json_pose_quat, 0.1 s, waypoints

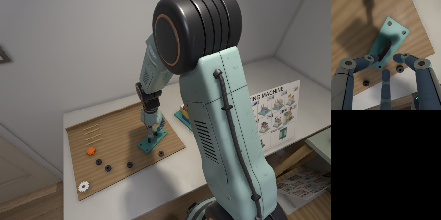R 410 -70 93, -1 0 -100, -98 -22 1, 34, tips 0 -25 147, 22 13 147, -21 13 147. Base. Head -39 48. Camera 34 160 721, 52 -42 -74, -63 -78 0
{"arm": {"position": [0.410, -0.070, 0.093], "rotation": [0.004, 0.780, -0.625, -0.002], "gripper": 0.034, "thumb": [0.000, -0.025, 0.147], "index": [0.022, 0.013, 0.147], "middle": [-0.021, 0.013, 0.147]}, "base": [0.000, 0.000, 0.000], "head": [-0.680, 0.838]}

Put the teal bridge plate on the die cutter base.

{"arm": {"position": [0.410, -0.070, 0.083], "rotation": [0.003, 0.776, -0.631, -0.002], "gripper": 0.035, "middle": [-0.022, 0.012, 0.146]}, "base": [0.000, 0.000, 0.001], "head": [-0.678, 0.838]}
